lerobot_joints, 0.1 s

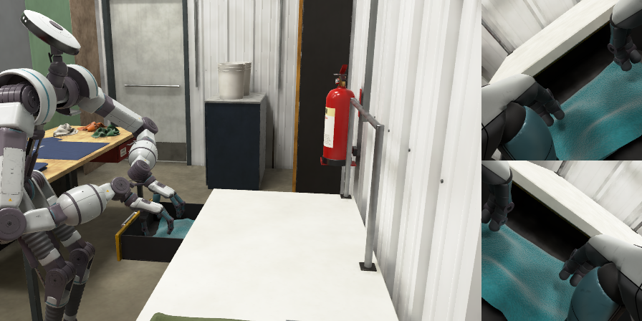R joints 27 34 -48 122 -12 -68 56, 535 -69 720, 19 1 -98, 98 8 19, 81, tips 21 8 153, 30 108 155, 6 109 154. L joints 61 51 -88 124 -7 -69 87, 531 111 723, 18 -1 -98, -98 9 -18, 80, tips 21 -8 153, 30 -108 155, 5 -108 154. Torso joints 486. Base. Camera 1114 -1736 1502, -13 96 -26, 99 13 0
{"right_j1.pos": 27.2, "right_j2.pos": 34.2, "right_j3.pos": -47.7, "right_j4.pos": 122.2, "right_j5.pos": -11.9, "right_j6.pos": -68.4, "right_j7.pos": 55.6, "right_grip.pos": 68, "right_thumb_x.pos": 21.4, "right_thumb_y.pos": 7.5, "right_thumb_z.pos": 153.0, "right_index_x.pos": 29.8, "right_index_y.pos": 108.3, "right_index_z.pos": 154.6, "right_middle_x.pos": 5.7, "right_middle_y.pos": 108.8, "right_middle_z.pos": 154.2, "left_j1.pos": 61.2, "left_j2.pos": 50.6, "left_j3.pos": -87.8, "left_j4.pos": 123.9, "left_j5.pos": -6.8, "left_j6.pos": -69.4, "left_j7.pos": 86.8, "left_grip.pos": 67, "left_thumb_x.pos": 21.4, "left_thumb_y.pos": -7.5, "left_thumb_z.pos": 153.3, "left_index_x.pos": 29.8, "left_index_y.pos": -108.1, "left_index_z.pos": 155.0, "left_middle_x.pos": 5.4, "left_middle_y.pos": -108.0, "left_middle_z.pos": 154.5, "t1.pos": 486.5, "forward.pos": 0.0, "left.pos": 0.0, "turn_left.pos": 0.0}

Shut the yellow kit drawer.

{"right_j1.pos": 27.7, "right_j2.pos": 34.7, "right_j3.pos": -48.1, "right_j4.pos": 123.8, "right_j5.pos": -11.0, "right_j6.pos": -70.3, "right_j7.pos": 55.6, "right_grip.pos": 68, "right_thumb_x.pos": 21.5, "right_thumb_y.pos": 7.7, "right_thumb_z.pos": 153.0, "right_index_x.pos": 29.7, "right_index_y.pos": 108.7, "right_index_z.pos": 154.4, "right_middle_x.pos": 5.8, "right_middle_y.pos": 108.0, "right_middle_z.pos": 154.5, "left_j1.pos": 61.5, "left_j2.pos": 51.4, "left_j3.pos": -87.6, "left_j4.pos": 125.6, "left_j5.pos": -5.5, "left_j6.pos": -70.2, "left_j7.pos": 86.4, "left_grip.pos": 68, "left_thumb_x.pos": 21.6, "left_thumb_y.pos": -6.7, "left_thumb_z.pos": 153.4, "left_index_x.pos": 29.7, "left_index_y.pos": -108.1, "left_index_z.pos": 155.0, "left_middle_x.pos": 5.4, "left_middle_y.pos": -107.5, "left_middle_z.pos": 154.7, "t1.pos": 486.8, "forward.pos": -0.1, "left.pos": -0.2, "turn_left.pos": 0.0}
